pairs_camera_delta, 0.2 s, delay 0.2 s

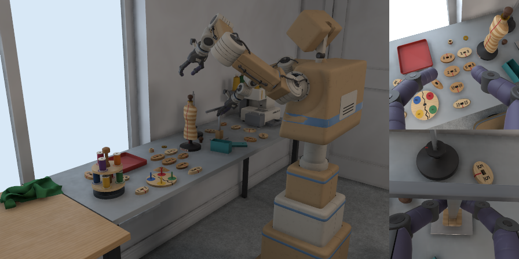R 153 -93 2177, -53 54 65, 66 -22 72, 11, tips 0 -14 146, 0 13 147. L -30 -253 1629, -40 50 77, 83 -16 53, 39, tips 0 28 146, 0 -27 146. Base. Camera 721, 0 -95 -30

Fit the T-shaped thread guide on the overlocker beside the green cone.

R: position x=+0 y=-7 z=-2 grip=-11 thumb thumb_x=+0 thumb_y=+42 thumb_z=-33 index index_x=+0 index_y=-55 index_z=-55 | L: position x=+0 y=+0 z=+0 grip=-1 index index_x=+0 index_y=+0 index_z=+0 | base forward=+0 left=+0 turn_left=+0.0
